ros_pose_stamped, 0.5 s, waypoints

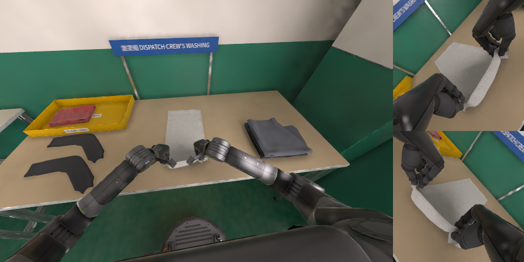R 413 -75 70, 1 0 -100, 95 32 1, 0, tips 18 36 124, 22 52 126, 4 48 124, -13 48 121, -28 49 109. L 414 94 70, 1 0 -100, -94 34 -1, 0, tips 10 -36 124, 21 -49 125, 2 -51 126, -13 -47 122, -28 -49 110. Base. Head -8 48. Camera 71 -11 655, 66 -9 -75, -14 -99 0
right_pose: {position: {x: 0.4132, y: -0.0752, z: 0.0703}, orientation: {x: 0.581, y: 0.814, z: 0.003, w: 0.003}}
right_gripper: {position: 0.0000}
right_thumb: {thumb_x: 0.0181, thumb_y: 0.0360, thumb_z: 0.1245}
right_index: {index_x: 0.0217, index_y: 0.0525, index_z: 0.1263}
right_middle: {middle_x: 0.0043, middle_y: 0.0479, middle_z: 0.1239}
right_ring: {ring_x: -0.0130, ring_y: 0.0475, ring_z: 0.1212}
right_little: {little_x: -0.0279, little_y: 0.0487, little_z: 0.1094}
left_pose: {position: {x: 0.4140, y: 0.0935, z: 0.0703}, orientation: {x: -0.575, y: 0.818, z: -0.003, w: 0.005}}
left_gripper: {position: 0.0000}
left_thumb: {thumb_x: 0.0104, thumb_y: -0.0357, thumb_z: 0.1245}
left_index: {index_x: 0.0214, index_y: -0.0489, index_z: 0.1252}
left_middle: {middle_x: 0.0023, middle_y: -0.0511, middle_z: 0.1259}
left_ring: {ring_x: -0.0128, ring_y: -0.0471, ring_z: 0.1220}
left_little: {little_x: -0.0280, little_y: -0.0492, little_z: 0.1096}
base: {forward: 0.0000, left: 0.0000, turn_left: 0.000}
head: {pan: -0.139, tilt: 0.837}

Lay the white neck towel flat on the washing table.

right_pose: {position: {x: 0.4107, y: -0.0756, z: 0.0684}, orientation: {x: 0.581, y: 0.814, z: 0.000, w: -0.001}}
right_thumb: {thumb_x: 0.0196, thumb_y: 0.0689, thumb_z: 0.1083}
right_index: {index_x: 0.0186, index_y: 0.0292, index_z: 0.1155}
right_middle: {middle_x: 0.0046, middle_y: 0.0416, middle_z: 0.1199}
right_ring: {ring_x: -0.0129, ring_y: 0.0474, ring_z: 0.1211}
right_little: {little_x: -0.0278, little_y: 0.0486, little_z: 0.1094}
left_pose: {position: {x: 0.4124, y: 0.0945, z: 0.0684}, orientation: {x: -0.575, y: 0.818, z: 0.000, w: 0.003}}
left_thumb: {thumb_x: 0.0196, thumb_y: -0.0701, thumb_z: 0.1084}
left_index: {index_x: 0.0185, index_y: -0.0301, index_z: 0.1155}
left_middle: {middle_x: 0.0046, middle_y: -0.0407, middle_z: 0.1204}
left_ring: {ring_x: -0.0128, ring_y: -0.0470, ring_z: 0.1220}
left_little: {little_x: -0.0279, little_y: -0.0498, little_z: 0.1095}
